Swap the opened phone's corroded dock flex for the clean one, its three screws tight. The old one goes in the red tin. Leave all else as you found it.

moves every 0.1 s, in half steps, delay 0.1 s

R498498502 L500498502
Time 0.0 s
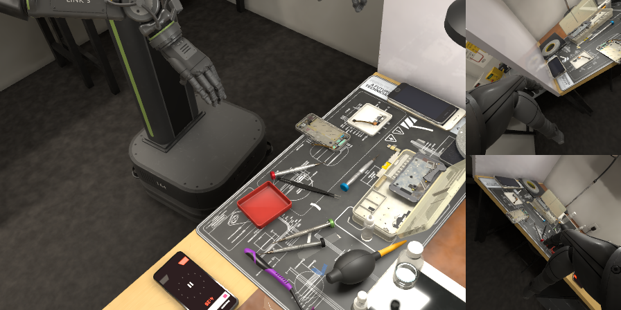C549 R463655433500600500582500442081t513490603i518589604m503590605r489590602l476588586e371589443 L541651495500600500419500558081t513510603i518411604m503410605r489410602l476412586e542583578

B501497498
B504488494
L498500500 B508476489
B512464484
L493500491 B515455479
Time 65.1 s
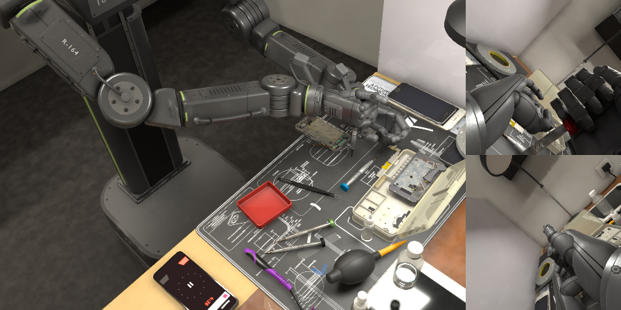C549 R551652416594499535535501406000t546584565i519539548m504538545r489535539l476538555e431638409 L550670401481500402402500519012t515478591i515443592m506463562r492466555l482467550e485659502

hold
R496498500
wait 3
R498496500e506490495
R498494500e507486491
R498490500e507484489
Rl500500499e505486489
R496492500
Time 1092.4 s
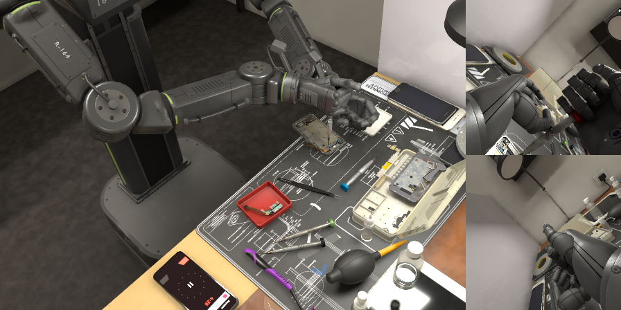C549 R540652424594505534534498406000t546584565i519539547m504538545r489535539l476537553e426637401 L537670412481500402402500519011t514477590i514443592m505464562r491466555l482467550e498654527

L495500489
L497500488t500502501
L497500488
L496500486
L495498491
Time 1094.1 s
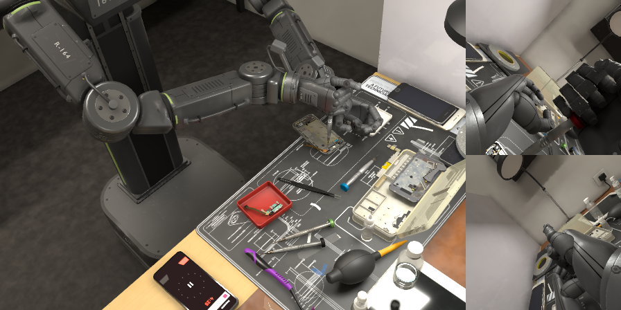C549 R540652424594505534534498406000t546584565i519539547m504538545r489535539l476537553e426637401 L538670409481500402402500519012t514478591i514443592m505464562r491466555l482467550e498654523

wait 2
R496498500 L499498510
L498498520
L497496530
R496500500 L495496531
L497496523
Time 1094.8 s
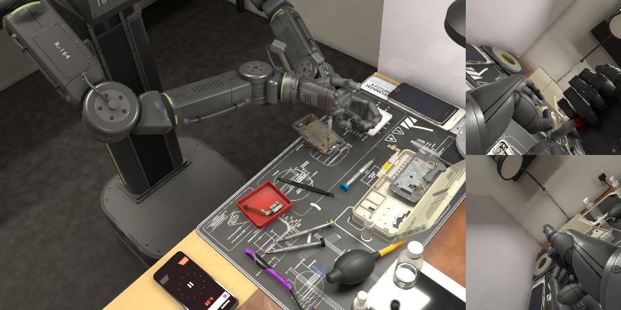C549 R540652424594505534534498406000t546584565i519539547m504538545r489535539l476537553e426637401 L539670412481500402402500519012t514478591i514443592m505464562r491466555l482467550e498654526

hold
hold
R498498498
hold
hold
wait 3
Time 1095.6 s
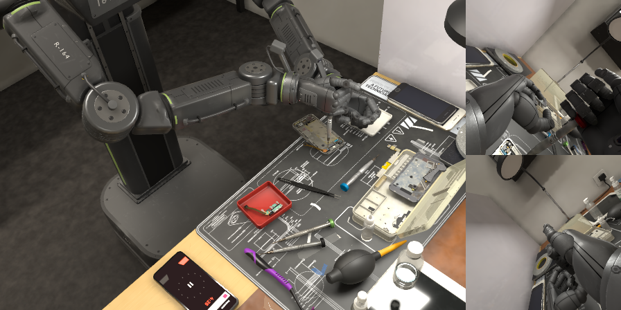C549 R540652424594505534534498406000t546584565i519539547m504538545r489535539l476537553e426637401 L538670414481500402402500519012t514478591i514443592m505464562r491466555l482467550e499653529

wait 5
R496500500
hold
hold
R498500500
hold
hold
hold
L494498501
L492498501
L492500497
L493498495
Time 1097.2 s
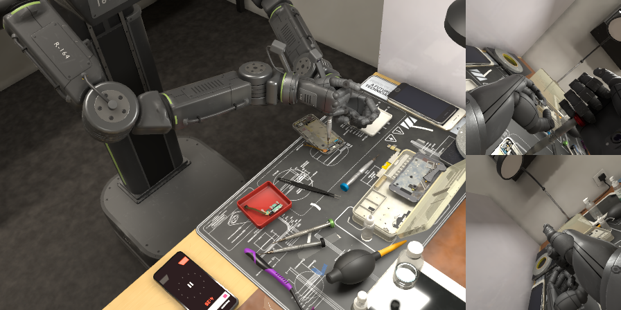C549 R540652424594505534534498406000t546584565i519539547m504538545r489535539l476537553e426637401 L538670414481500402402500519012t514478591i514443592m505464562r491466555l482467550e498654529

L495498491
L497498490
L497498488
L497500488
L497500490
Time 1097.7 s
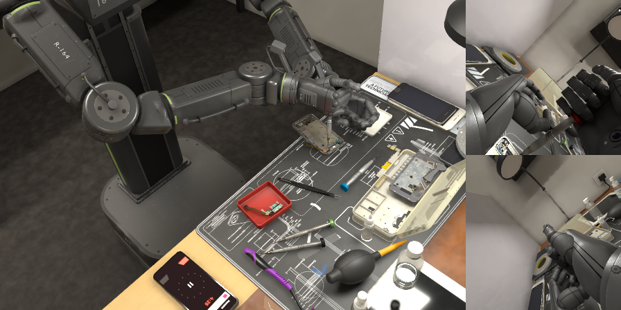C549 R540652424594505534534498406000t546584565i519539547m504538545r489535539l476537553e426637401 L537670412481500402402500519012t514478591i514443592m505464562r491466555l482467550e498654527

L497500490
L497500490
L495498489
L495498489
L497498490
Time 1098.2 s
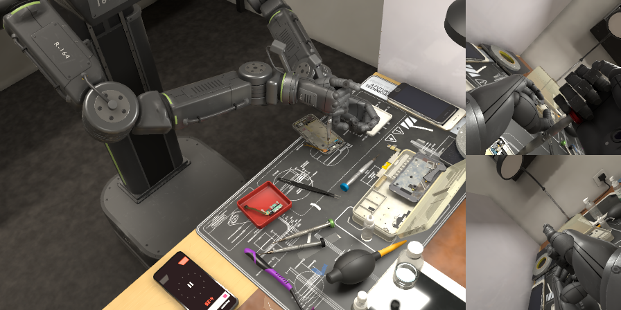C549 R540652424594505534534498406000t546584565i519539547m504538545r489535539l476537553e426637401 L537670410481500402402500519012t514478591i514443592m505464562r491466555l482467550e497655524

L503498494
L506498497
L507498509
L506498519
L501498528
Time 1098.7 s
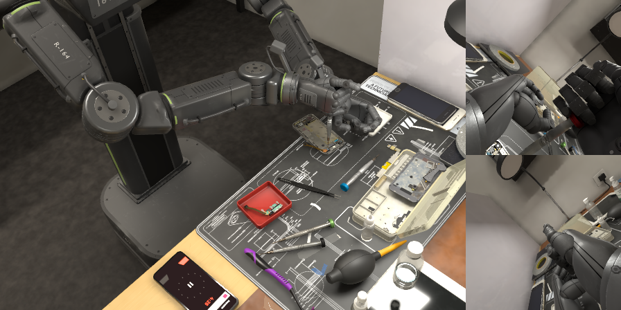C549 R540652424594505534534498406000t546584565i519539547m504538545r489535539l476537553e426637401 L538670409481500402402500519012t514478591i514443592m505464562r491466555l482467550e498655524

L497496530
L495496523
L491498511
L492498501
L493498495
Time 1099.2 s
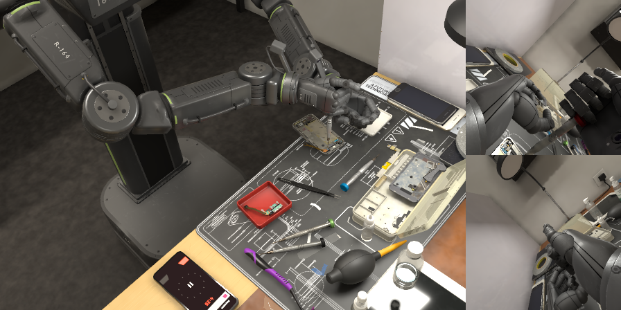C549 R540652424594505534534498406000t546584565i519539547m504538545r489535539l476537553e426637401 L538670414481500402402500519012t514478591i514443592m505464562r491466555l482467550e498654529

L495498491
L497498488
L497498488
L497498490
L495500491
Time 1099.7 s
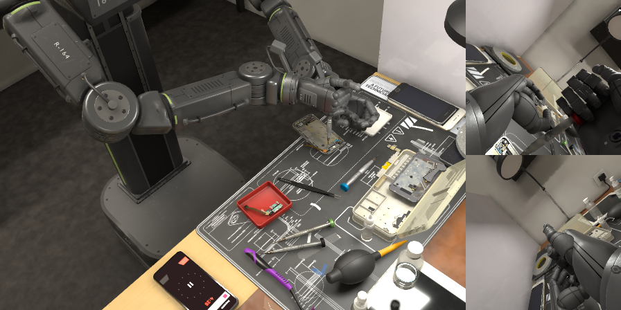C549 R540652424594505534534498406000t546584565i519539547m504538545r489535539l476537553e426637401 L537670412481500402402500519012t514478591i514443592m505464562r491466555l482467550e497654527

L497500490
L497500490
L497498488
L497498488
L497498490
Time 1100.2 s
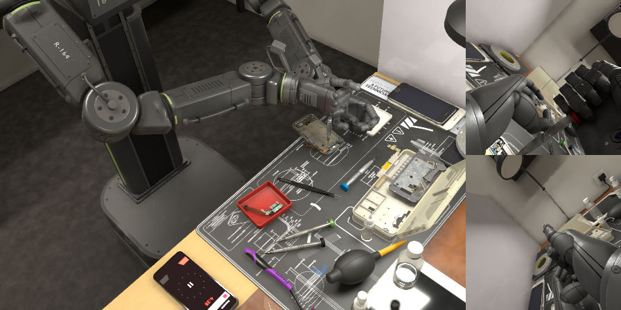C549 R540652424594505534534498406000t546584565i519539547m504538545r489535539l476537553e426637401 L537670410481500402402500519012t514478591i514443592m505464562r491466555l482467550e497655525

L497498494
hold
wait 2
R498496500
R498494500
hold
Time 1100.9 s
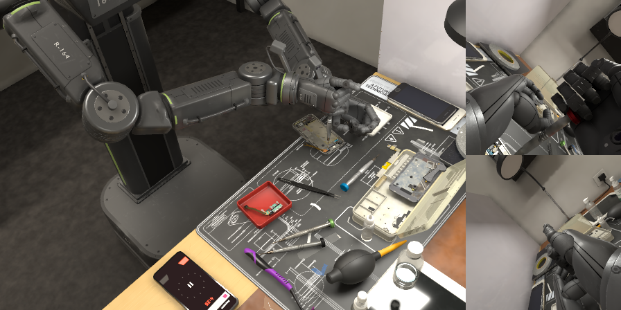C549 R540652424594505534534498406000t546584565i519539547m504538545r489535539l476537553e426637401 L537670409481500402402500519012t514478591i514443592m505464562r491466555l482467550e497655524

hold
L502498500
L506498499
L508498497
hold
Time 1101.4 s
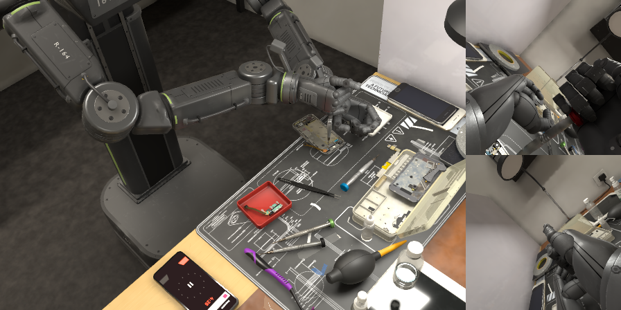C549 R540651424594505534534498406000t546584565i519539547m504538545r489535539l476537553e426637401 L538670409481500402402500519012t514478591i514443592m505464562r491466555l482467550e497655523

hold
L500496500
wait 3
L496498500
hold
hold
R496496500
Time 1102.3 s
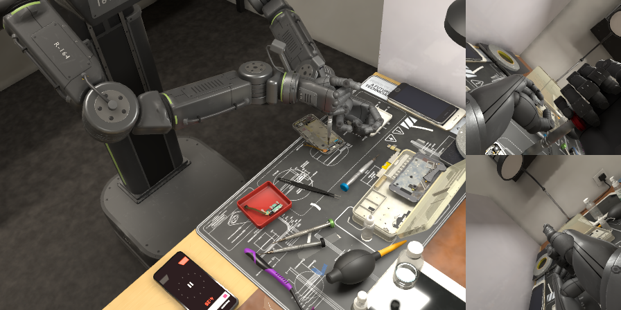C549 R540651424594505534534498406000t546584565i519539547m504538545r489535539l476537553e426637401 L539670408481500402402500519012t514478591i514443592m505464562r491466555l482467550e498654523

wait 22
R498500498
hold
hold
R496498500
hold
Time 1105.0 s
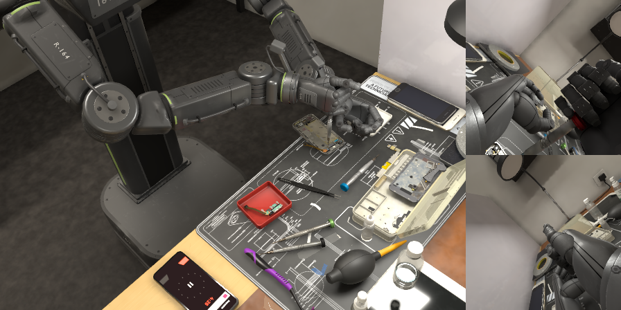C549 R540651424594505534534498406000t546584565i519539547m504538545r489535539l476537553e426637401 L538670408481500402402500519012t514478591i514443592m505464562r491466555l482467550e498654523

hold
hold
R498498500
hold
hold
R498500500
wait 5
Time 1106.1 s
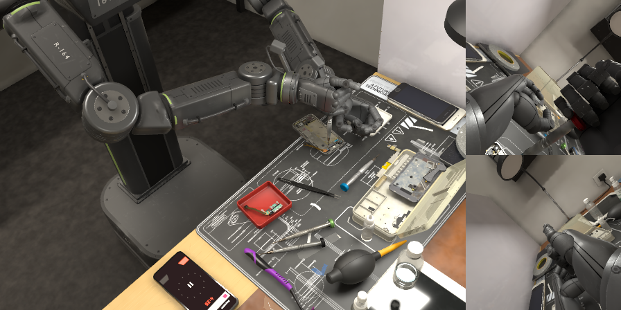C549 R540651424594505534534498406000t546584565i519539547m504538545r489535539l476537553e426637401 L538670408481500402402500519012t514478591i514443592m505464562r491466555l482467550e498654523

hold
hold
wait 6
R496496500
hold
R498494500
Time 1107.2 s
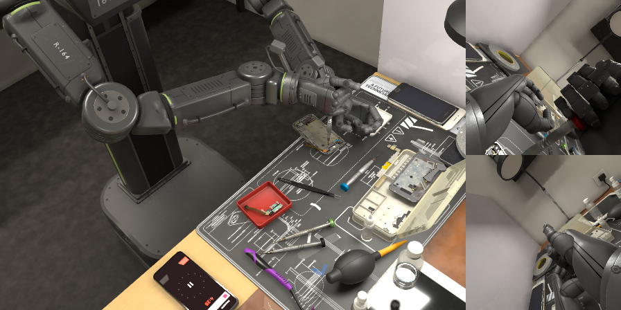C549 R540651424594505534534498406000t546584565i519539547m504538545r489535539l476537553e426637401 L538670408481500402402500519012t514478591i514443592m505464562r491466555l482467550e498654523

R498496500
R498498500
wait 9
R496500502
R496502502
hold
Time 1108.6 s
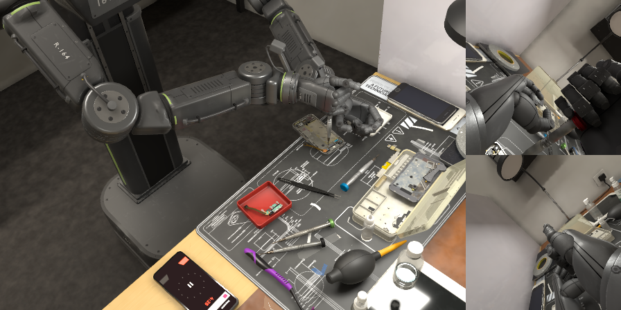C549 R540651424594505534534498406000t546584565i519539547m504538545r489535539l476537553e426637401 L538670408481500402402500519012t514478591i514443592m505464562r491466555l482467550e498654523

R498500500
R498498498 L498498500
hold
hold
hold
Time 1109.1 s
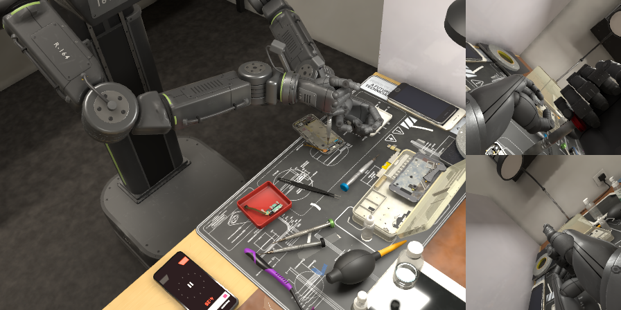C549 R540652424594505534534498406000t546584565i519539547m504538545r489535539l476537553e426637401 L539670408481500402402500519012t514478591i514443592m505464562r491466555l482467550e498654523

hold
hold
hold
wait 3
R498496500
hold
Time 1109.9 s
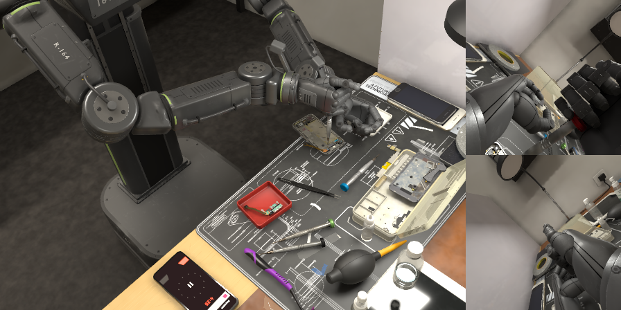C549 R540652424594505534534498406000t546584565i519539547m504538545r489535539l476537553e426637401 L539670408481500402402500519012t514478591i514443592m505464562r491466555l482467550e498654523

hold
hold
hold
R496496500
R496498500
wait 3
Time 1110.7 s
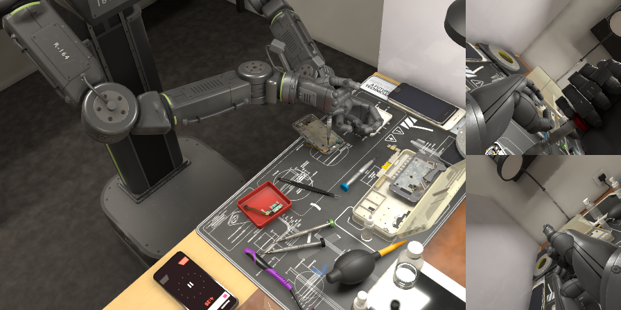C549 R540651424594505534534498406000t546584565i519539547m504538545r489535539l476537553e425637401 L539670408481500402402500519012t514478591i514443592m505464562r491466555l482467550e498654523

hold
hold
hold
hold
hold
hold
hold
R498498500
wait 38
R498500500
R498502502
hold
R496498500
hold
R498498498
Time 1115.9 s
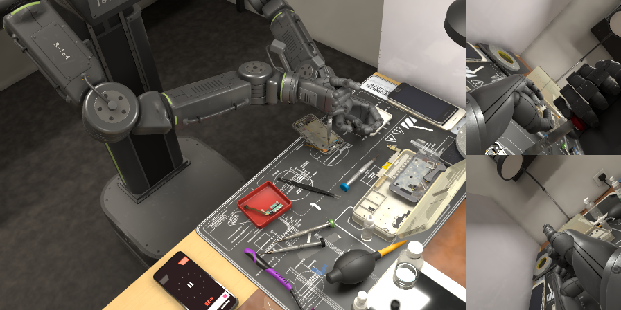C549 R540652424594505534534498406000t546584565i519539547m504538545r489535539l476537553e426637401 L539670408481500402402500519012t514478591i514443592m505464562r491466555l482467550e498654523

hold
hold
hold
hold
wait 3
R496498500
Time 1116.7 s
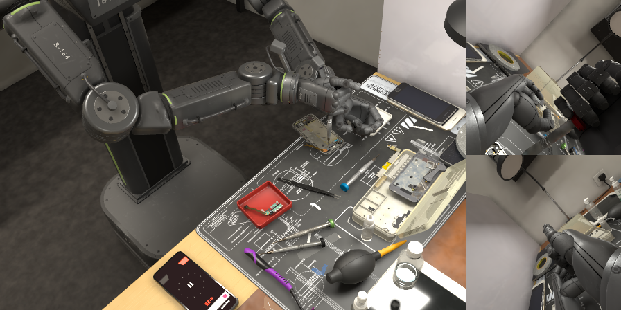C549 R540652424594505534534498406000t546584565i519539547m504538545r489535539l476537553e426637401 L539670408481500402402500519012t514478591i514443592m505464562r491466555l482467550e498654523

hold
hold
R496500500
hold
hold
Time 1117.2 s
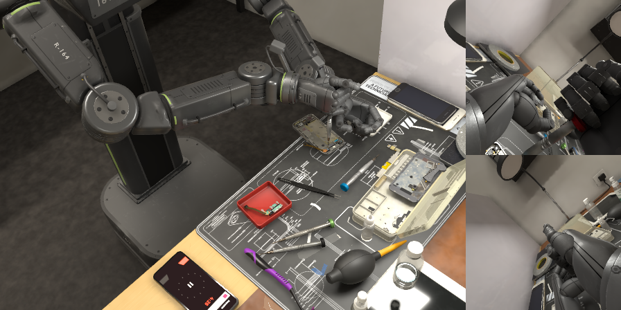C549 R540652424594505534534498406000t546584565i519539547m504538545r489535539l476537553e425637401 L539670408481500402402500519012t514478591i514443592m505464562r491466555l482467550e498654523

hold
hold
hold
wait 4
R498498500
hold
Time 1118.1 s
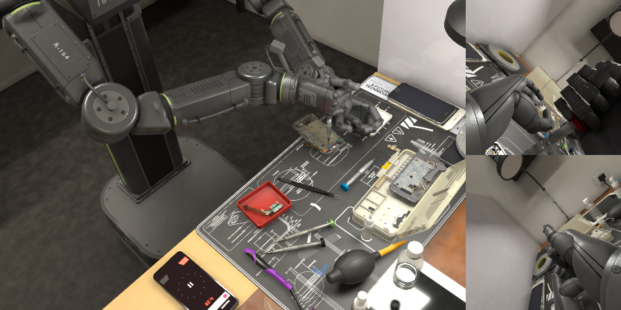C549 R540652424594505534534498406000t546584565i519539547m504538545r489535539l476537553e425637401 L539670408481500402402500519012t514478591i514443592m505464562r491466555l482467550e498654523

hold
hold
hold
hold
hold
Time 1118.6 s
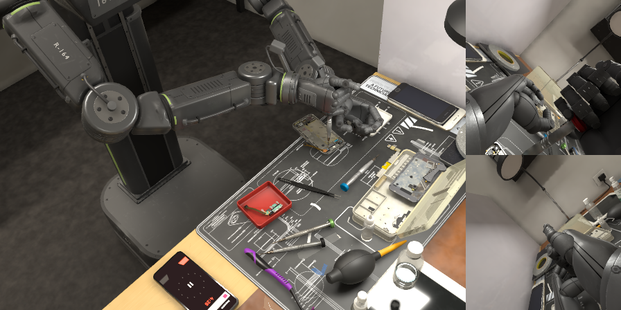C549 R540652424594505534534498406000t546584565i519539547m504538545r489535539l476537553e425637401 L539670408481500402402500519012t514478591i514443592m505464562r491466555l482467550e498654523

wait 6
R498498500
hold
hold
R498500500
hold
hold
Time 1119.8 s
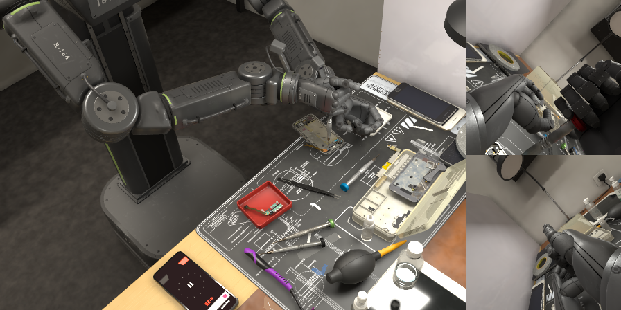C549 R540652424594505534534498406000t546584565i519539547m504538545r489535539l476537553e426637401 L539670408481500402402500519012t514478591i514443592m505464562r491466555l482467550e498654523

R498498500
hold
hold
hold
hold
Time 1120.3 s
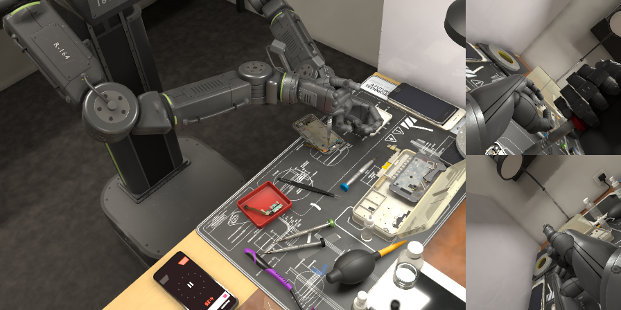C549 R540652424594505534534498406000t546584565i519539547m504538545r489535539l476537553e426637401 L539670408481500402402500519012t514478591i514443592m505464562r491466555l482467550e498654523

hold
hold
R496496498
R496494498e503492494
hold
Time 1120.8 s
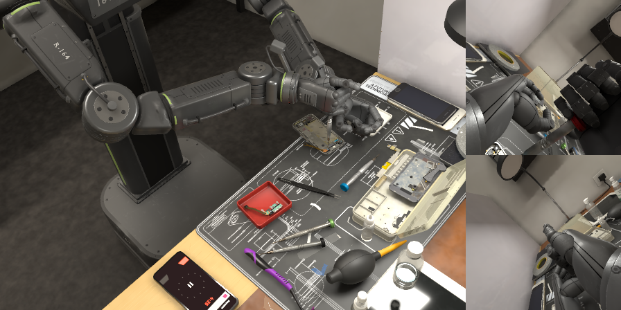C549 R540651424594505534534498406000t546584565i519539547m504538545r489535539l476537553e426637401 L539670408481500402402500519012t514478591i514443592m505464562r491466555l482467550e498654523

hold
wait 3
R498498502
hold
hold
hold
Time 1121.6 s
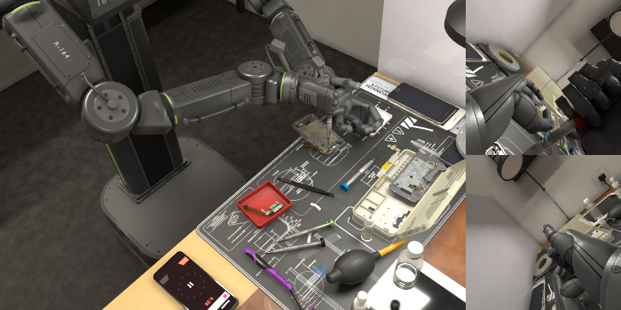C549 R540651424594505534534498406000t546584565i519539547m504538545r489535539l476537553e426636400 L539670408481500402402500519012t514478591i514443592m505464562r491466555l482467550e498655523

R498500500
hold
hold
R498498500498500500500
hold
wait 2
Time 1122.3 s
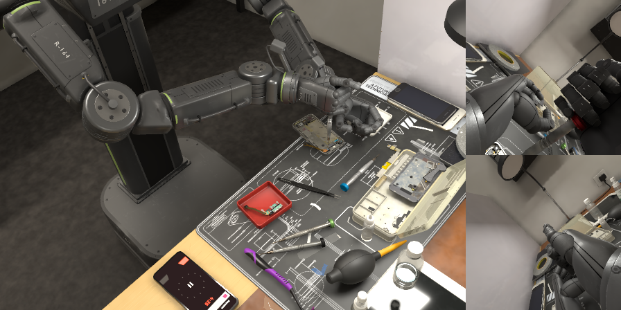C549 R540651424594505534534497406000t546584565i519539547m504538545r489535539l476537553e426636400 L539670408481500402402500519012t514478591i514443592m505464562r491466555l482467550e498654523

hold
hold
R496500502
R496502502
hold
hold
hold
R498498498
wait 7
L497498510
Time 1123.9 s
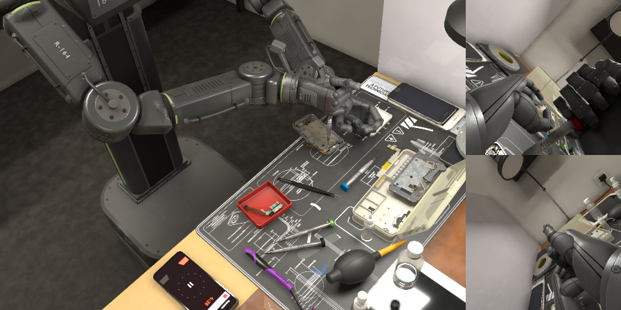C549 R540652424594505534534497406000t546584565i519539547m504538545r489535539l476537553e426636401 L539670408481500402402500519012t514478591i514443592m505464562r491466555l482467550e498654523

L497498523
L495496531
L493496531
L494496521
hold
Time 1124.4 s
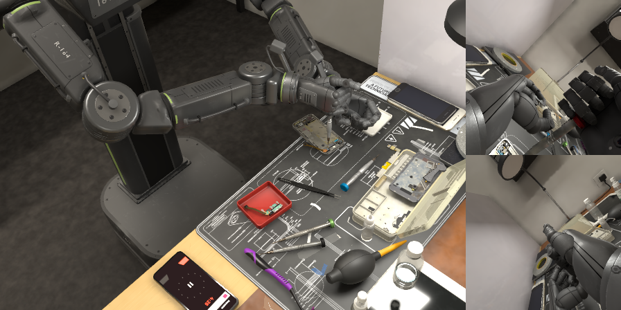C549 R540652424594505534535497406000t546584565i519539547m504538545r489535539l476537553e426636400 L538670413481500402402500519012t514478591i514443592m505464562r491466555l482467550e498654527

hold
L498498500
hold
hold
hold
hold
R496500500
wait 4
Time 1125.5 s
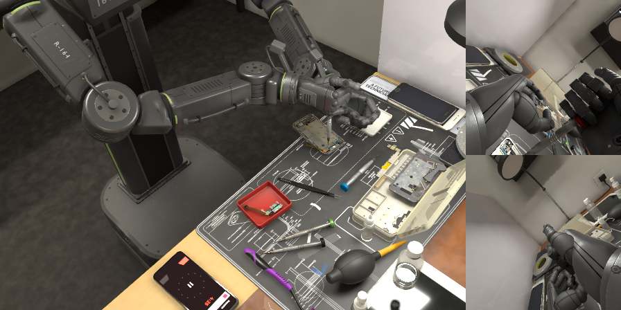C549 R540652424594506534534497406000t546584565i519539547m504538545r489535539l476537553e426636401 L538670414481500402402500519012t514478591i514443592m505464562r491466555l482467550e498654528

R498498500
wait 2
L494498501
L492498501
L492498499
L493498495
L495500491
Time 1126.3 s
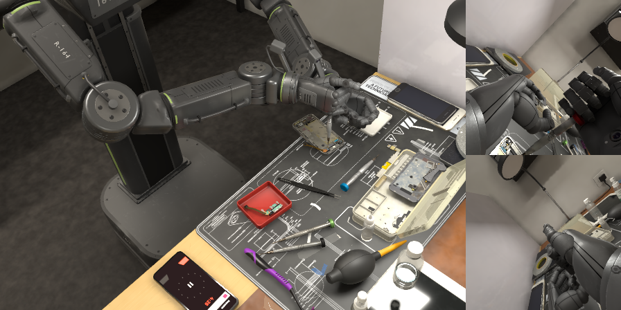C549 R540652424594505534534497406000t546584565i519539547m504538545r489535539l476537553e426636401 L537670414481500402402500519012t514478591i514443592m505464562r491466555l482467550e497654529

L495500491
L495498491
L497498490
L497498488
L497498488
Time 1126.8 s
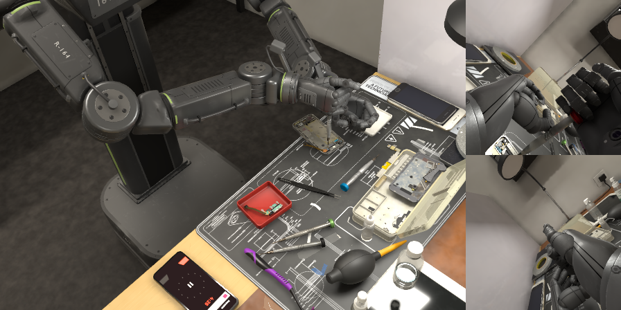C549 R540652424594505534534497406000t546584565i519539547m504538545r489535539l476537553e426636401 L537670412481500402402500519011t514477591i514443592m505464562r491466555l482467550e497655527

L497498490
L497500490
L497500490
L497500490
L497498492
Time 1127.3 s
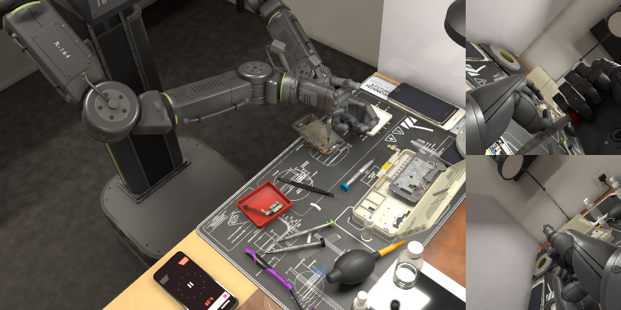C549 R540652424594505534534497406000t546584565i519539547m504538545r489535539l476537553e426636401 L537670409481500402402500519011t514477591i514443592m505464562r491466555l482467550e497655524

hold
hold
hold
L502498500
L506498499
L508496499
